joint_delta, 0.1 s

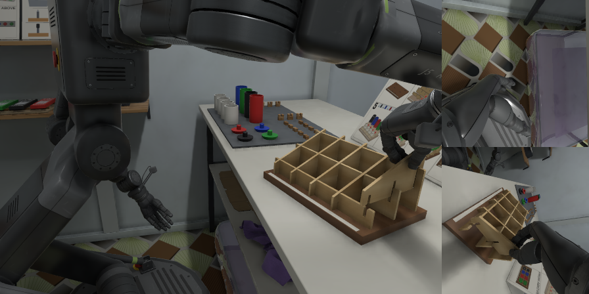R joints 85 92 -94 76 144 -70 -131, 401 -544 881, 50 4 -87, 1 100 5, 0, tips 15 41 124, 23 56 125, 6 56 125, -10 42 56, -22 41 51. L joints -20 3 4 66 58 -22 50, 218 192 410, 46 -74 -48, -18 -61 77, 96, tips 15 12 123, 21 -106 124, 4 -106 125, -13 -107 122, -28 -104 102. Torso joints 246. Base. Camera -132 -796 1091, 48 81 -34, 86 -51 -1

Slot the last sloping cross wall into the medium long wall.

R494497495496506505490501t500516494i499493497m499492496r500500500l500500500 Lt500500500i500500500m500500500 B500500500
